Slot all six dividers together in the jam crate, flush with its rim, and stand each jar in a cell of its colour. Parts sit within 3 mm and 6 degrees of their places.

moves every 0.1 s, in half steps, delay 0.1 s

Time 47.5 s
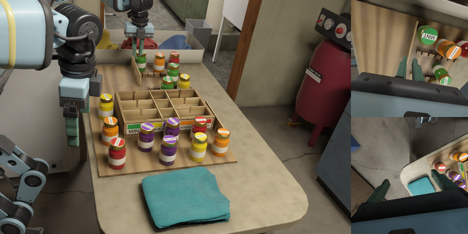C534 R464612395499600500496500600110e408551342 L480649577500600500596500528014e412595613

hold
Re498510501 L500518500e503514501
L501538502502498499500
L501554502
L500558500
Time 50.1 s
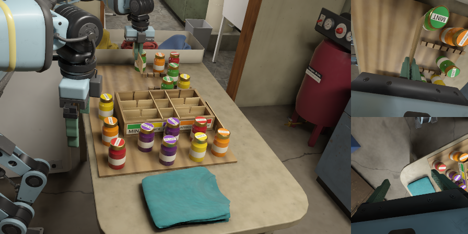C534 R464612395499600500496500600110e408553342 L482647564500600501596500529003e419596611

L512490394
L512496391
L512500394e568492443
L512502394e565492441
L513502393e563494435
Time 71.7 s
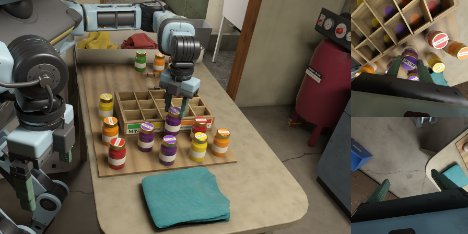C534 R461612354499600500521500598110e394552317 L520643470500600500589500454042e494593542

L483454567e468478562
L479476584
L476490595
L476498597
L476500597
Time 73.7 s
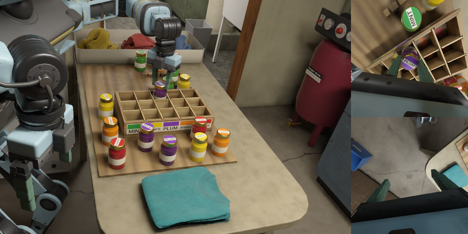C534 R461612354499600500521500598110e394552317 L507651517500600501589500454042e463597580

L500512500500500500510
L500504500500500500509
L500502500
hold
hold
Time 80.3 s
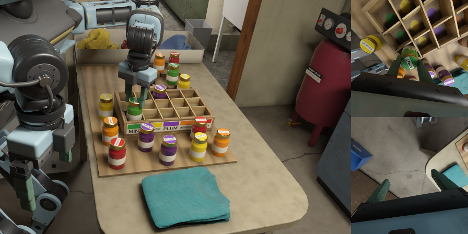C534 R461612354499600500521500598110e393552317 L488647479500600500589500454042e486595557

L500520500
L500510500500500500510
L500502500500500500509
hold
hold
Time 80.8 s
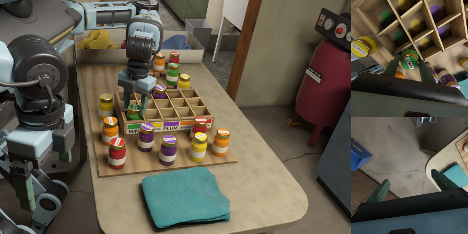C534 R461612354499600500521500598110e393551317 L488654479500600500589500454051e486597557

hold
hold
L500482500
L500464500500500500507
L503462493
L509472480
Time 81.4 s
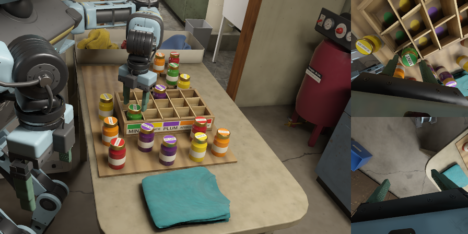C534 R461612354499600500521500598110e393551317 L488649479500600500589500454058e486596557

L522484456
L534492434
L541500425
L541506425499500498500e531496424
L530514442
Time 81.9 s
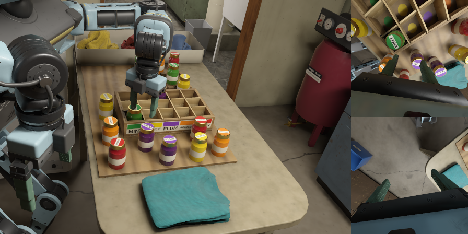C534 R461612354499600500521500598110e394551317 L496646464500600500589500454058e493594544

L517516466
L508512486
hold
L500500500
hold
L500502500
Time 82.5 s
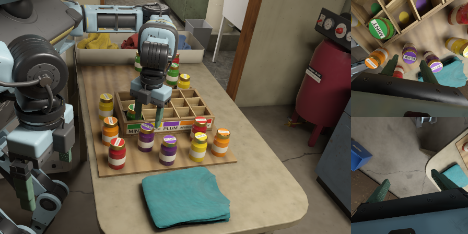C534 R461612354499600500521500598110e393552317 L500649458501600500589499454058e496594535

L500518500500502500500
L500534500501502502500
L502534499
L502524499
L500512500
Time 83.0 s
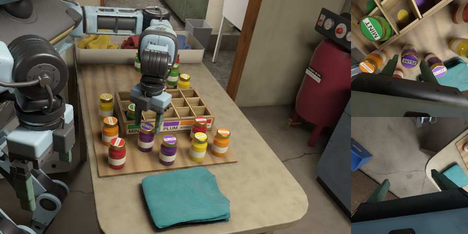C534 R461612354499600500521500598110e393552317 L500655458500600500588500453058e497597535

hold
hold
L500500500500500500476
hold
hold
hold
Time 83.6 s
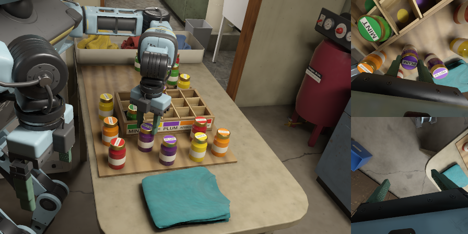C534 R461612354499600500521500598110e393552317 L500656458500600500588500453042e496598535

hold
hold
L500482500
L501460502
L503434508
L504422518e493456519
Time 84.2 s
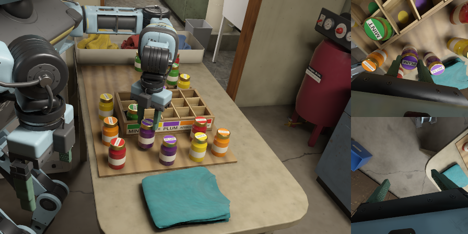C534 R461612354499600501521500598110e393552317 L500650458500600500588500453042e496597535

L511426540e484456536
Re501502497 L517444565
L524462584
L526476595
L527478596
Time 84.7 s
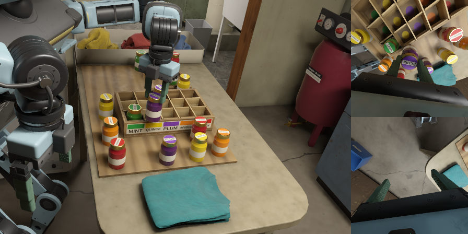C534 R461612354499600501521500598110e394552317 L504635474500600500588500453042e491589547

L525482597502500499500e454496573
L526482595e451496566
L525482586e457502555
L519486564e467500537
L513492544
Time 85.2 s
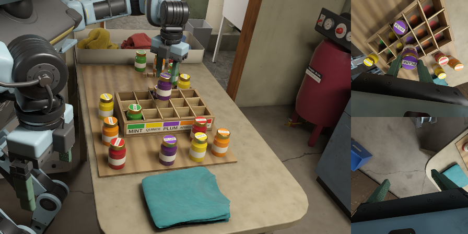C534 R461612354500600501521500598110e394552317 L511630499500600500588500453042e478589566

L507496522
hold
L500498500
hold
L499502498
L499522498
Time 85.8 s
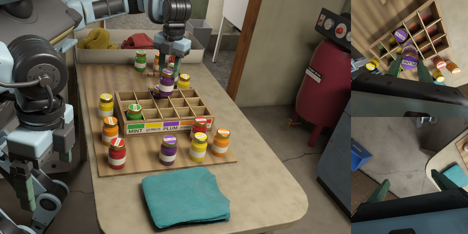C534 R461612354499600500521500598110e394552317 L512629503500600501588500453042e475589569

L499544498498498501500
L500558500
L501562502
L500562500
L499558498
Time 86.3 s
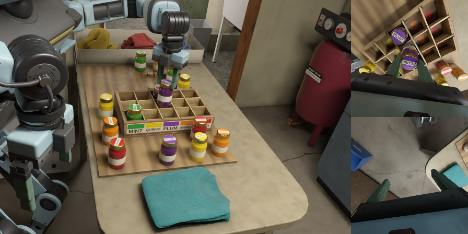C534 R461612354499600500521500598110e394552317 L512641503500600500589500454042e475594570

L499550498
L500538500
L500522500
L498510501500500500510
L500502500500500500509
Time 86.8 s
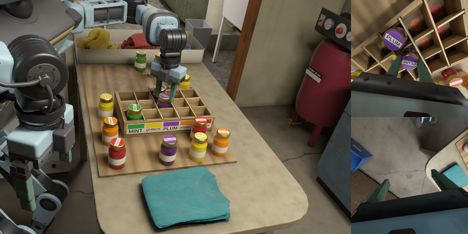C534 R461612354499600500521500598110e394552317 L512653503500600500589500454042e474599570

hold
hold
hold
hold
L500478500e500482500
L502458499500500500507e502480499
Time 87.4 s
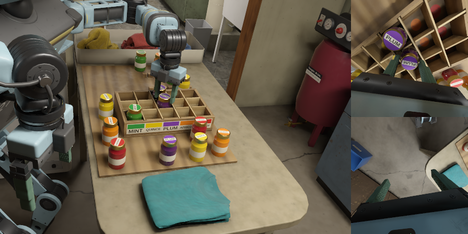C534 R461612354499600500521500598110e394552317 L512654503500600500589500454051e474599570

L507460493e510484489
L519474481
L543484459
L563494442
L576498429
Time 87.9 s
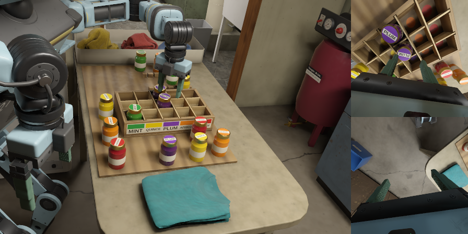C534 R461612354500600500521500598110e394552317 L517646498500600500589500454058e479595566

L579500427
L579504427e550496410
L574508430501502497500e540494414
L557514448
L537518468
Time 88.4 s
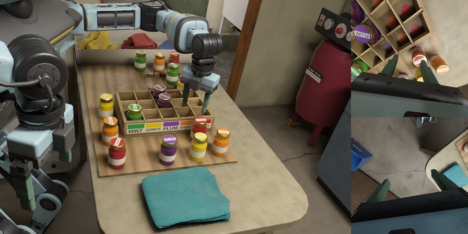C534 R461612354499600500521500598110e394552317 L538646479499600500588501453058e494594542

L517512485
hold
hold
hold
hold
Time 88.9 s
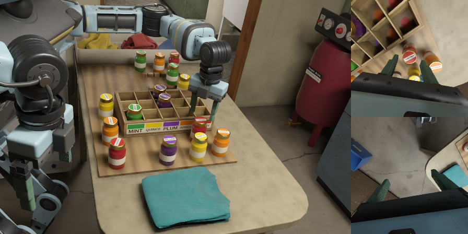C534 R461612354499600500521500598110e394552317 L542649475500600501588500453058e496595536

L501518502
L501536502500498500500
L501538502
L503526501
L500512500
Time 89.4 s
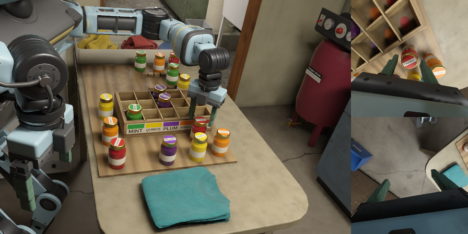C534 R461612354499600500521500598110e394552317 L543655475500600500589500454058e496598536

hold
hold
L500500500500500500476
hold
hold
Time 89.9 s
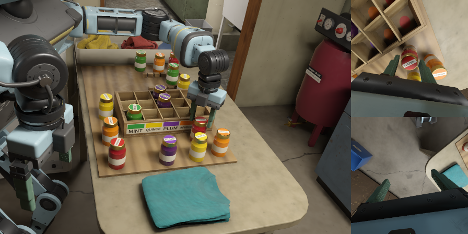C534 R461612354499600500521500598110e394552317 L543656475500600500589500454044e496599537

hold
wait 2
L500482500
L500462500
L500436500
L500422504e498460501
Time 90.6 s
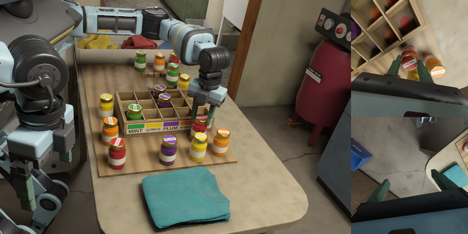C534 R461612354499600500521500598110e394552317 L543652475500600500589500454042e496598537

L499426522
L496444543
L491466569
L489480589
L489492599
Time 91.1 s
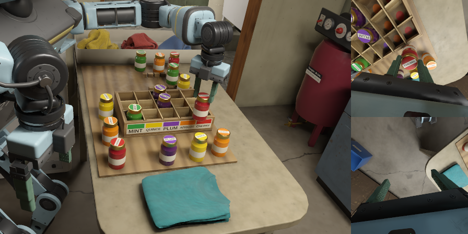C534 R461612354499600501521500598110e394552317 L542636484500600500589500454042e493590543

L487496600e460502572
L488498602e454498571
L489498599e453500565
L488500595499502503500
L490504586
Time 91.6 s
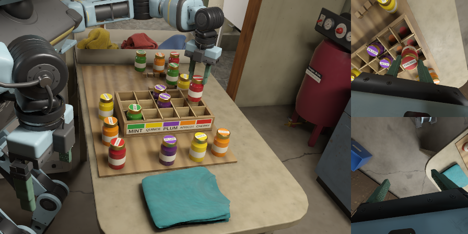C534 R461612354500600501521500598110e394552317 L538635511500600500589500454042e481591563

L492510564
L495514538
L497510518
L499502506
hold
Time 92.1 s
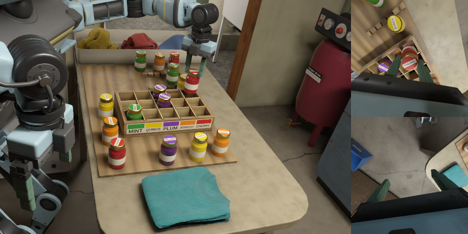C534 R461612354499600501521500598110e394552317 L536638526499600500588501453042e474593571

hold
L501516497501498497500
L501538497
L499554498501500497500
L498558501
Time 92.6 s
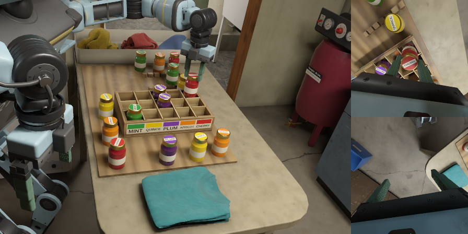C534 R461612354499600500521500598110e394552317 L536643526500600501589500454042e474595571

L498550501e498510501
L500536500e500504500
L502520499
L499512498500500500510
L500500500500500500509
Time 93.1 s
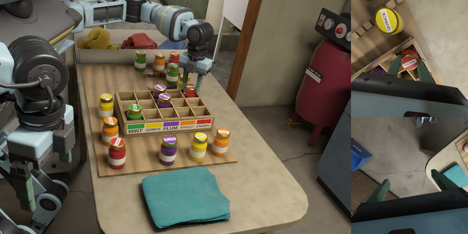C534 R461612354499600500521500598110e394552317 L536654526501600501588500453042e473598572

hold
L500500500
hold
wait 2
L500482500
L498464501500500500507
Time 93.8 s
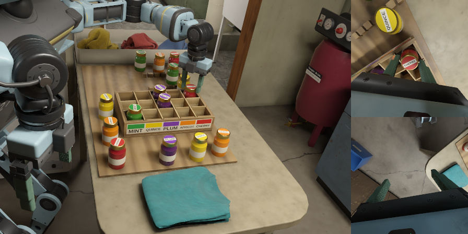C534 R461612354499600500521500598110e394552317 L536654526501600501588500453051e473598571

L498462508
L497472521
L492482545
L487492570
L484500583
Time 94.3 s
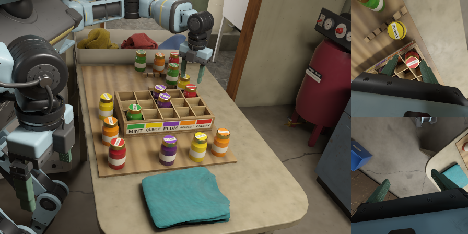C534 R461612354499600501521500598110e394552317 L535646533501600501589500454058e471596574

L482506582
L487512562
L493518538
L496514517501500502500
L499504506
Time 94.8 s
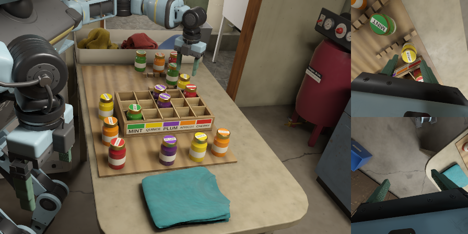C534 R461612354500600501521500598110e394552317 L531648549501600500588500453058e461597581

hold
hold
L500518500
L500536500498500501500
L500534500
L502524499
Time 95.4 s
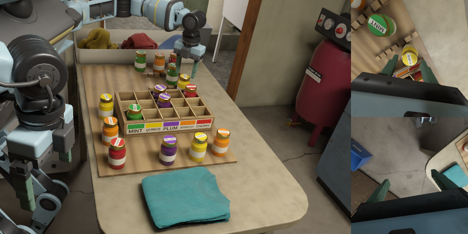C534 R461612354500600501521500598110e394552317 L531651550500600501588501453058e461598581

L502512499
hold
hold
L498500501500500500476
hold
L500500500
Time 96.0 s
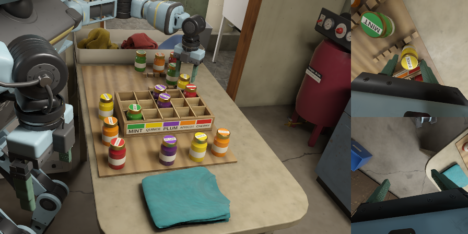C534 R461612354499600500521500598110e394552317 L531655549499600500588501453058e461599581

hold
hold
hold
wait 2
L500480500
L500456500e498486501
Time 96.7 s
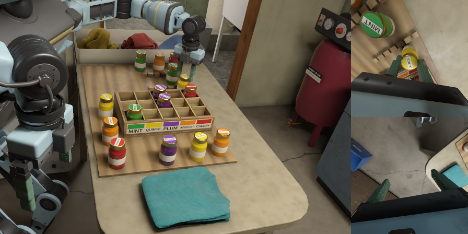C534 R461612354499600500521500598110e394552317 L531655550499600500588501453042e461599581

L499430494e500480500
L493412485e503478498
L483414461e510476496
L474428439e511480491
L465448421
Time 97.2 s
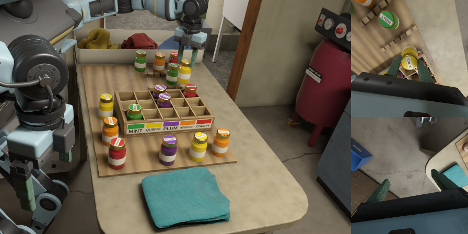C534 R461612354499600500521500598110e394552317 L529637546500600500589500454042e461594580

L458466410
L455484405
L456494403500500500500
L456498403
L456500403e538490467
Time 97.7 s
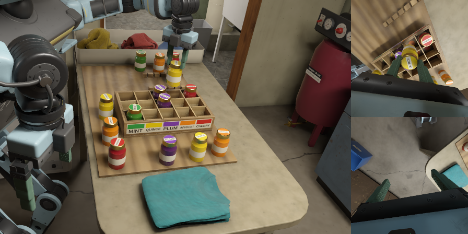C534 R461612354499600500521500598110e394552317 L517629519500600501589500454042e467591576

L456500403e541486463
Re498498501 L456500403e544484454
L457500404e545484448
L459498412
L468496433
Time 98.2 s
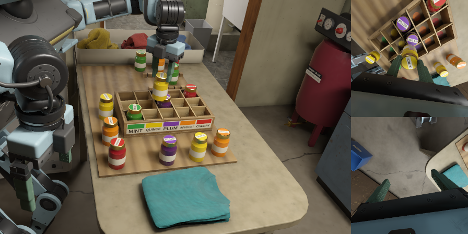C534 R461612354499600500521500598110e394552317 L506629492500600501589500454042e479588565

L480498456
L491500478
hold
L500498500
hold
L500502500
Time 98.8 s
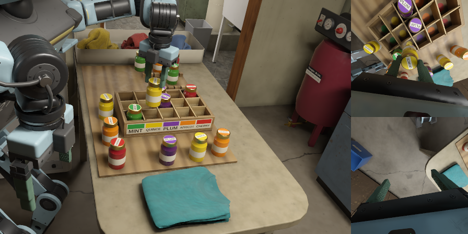C534 R461612354499600500521500598110e394552317 L502629484500600500589500454042e484587558

L500522500
L501544502
L501558502
L500560500
L500560500
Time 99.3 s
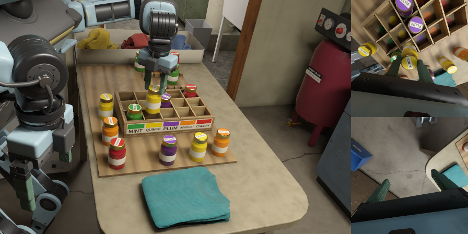C534 R461612354499600500521500598110e393552317 L502638484500600500589500453042e484591559

L498558501e500520500
L498550501e500516500
L500538500e501514497
L500522500
L500512500500498500510
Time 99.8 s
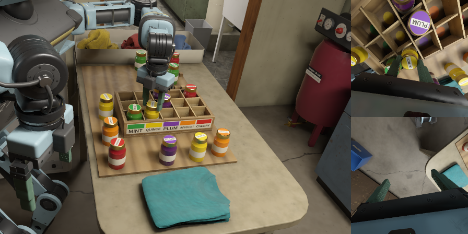C534 R461612354500600501521500598110e393552317 L502652484500600500588500453042e484597559

L500504500500498500509
L500500500500500500500
hold
hold
hold
L500480500
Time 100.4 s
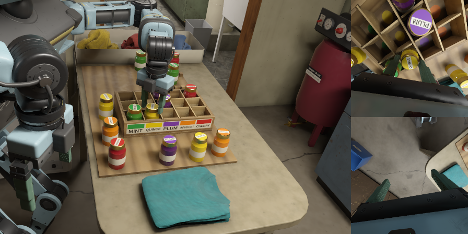C534 R461612354499600500521500598110e393552317 L502654484500600500589500454051e484597559

L500464500500500500507
L491464494
L479472485
L456482466
L436492450
